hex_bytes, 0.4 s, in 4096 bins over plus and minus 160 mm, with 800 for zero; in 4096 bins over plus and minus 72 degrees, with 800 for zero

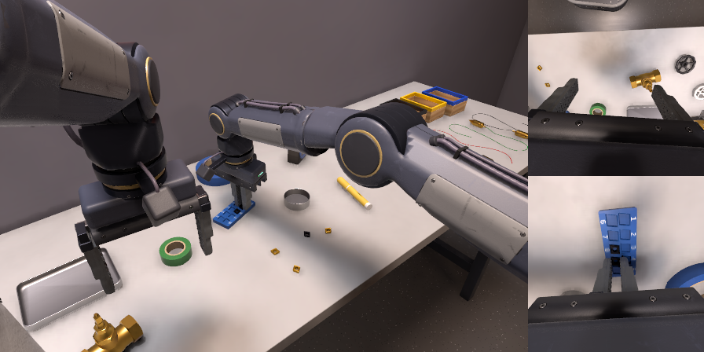R -63 517 649, 2 100 10, -82 -4 57, 12. L -138 335 308, 0 100 0, -88 0 -47, 110. Camera 540, -2 57 82, 100 3 0

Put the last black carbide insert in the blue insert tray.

7FC7F97F2800800800CB4800800800800800800000
